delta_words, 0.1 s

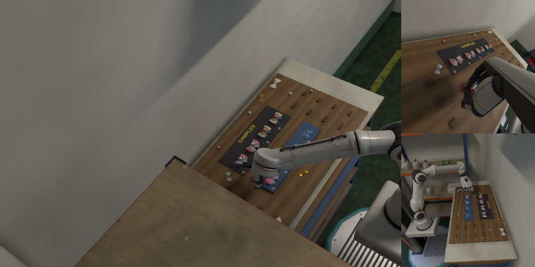R 54 1426 852, -11 98 -15, 20 17 97, 0, tips 25 52 155, 26 81 156, 9 63 90, -14 58 81, -31 59 73. Base. Camera 2332, -9 79 61, 99 12 0

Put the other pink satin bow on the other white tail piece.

R right 17 away 15 tipaway 3 ccw 9t501505498i500496498m500501499r499502500l500501499 B500500500
